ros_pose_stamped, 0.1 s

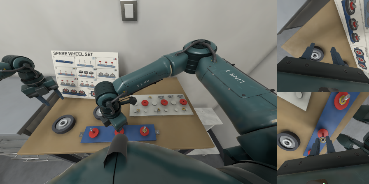R 309 47 80, 0 0 -100, -84 -54 0, 21. L 501 373 105, 0 0 -100, 54 -84 0, 55. Base. Head -10 45. Camera 110 -14 483, 70 -12 -70, -17 -99 0
right_pose: {position: {x: 0.3088, y: 0.0469, z: 0.0798}, orientation: {x: -0.878, y: 0.479, z: 0.002, w: 0.001}}
right_gripper: {position: 0.0207}
left_pose: {position: {x: 0.5013, y: 0.3725, z: 0.1047}, orientation: {x: 0.960, y: 0.280, z: -0.003, w: 0.002}}
left_gripper: {position: 0.0552}
base: {forward: 0.0000, left: 0.0000, turn_left: 0.000}
head: {pan: -0.172, tilt: 0.781}

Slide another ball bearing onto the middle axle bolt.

right_pose: {position: {x: 0.3078, y: 0.0471, z: 0.0698}, orientation: {x: -0.877, y: 0.480, z: 0.003, w: 0.003}}
right_gripper: {position: 0.0000}
left_pose: {position: {x: 0.5013, y: 0.3725, z: 0.1048}, orientation: {x: 0.960, y: 0.280, z: -0.003, w: 0.002}}
base: {forward: -0.0002, left: 0.0000, turn_left: 0.000}
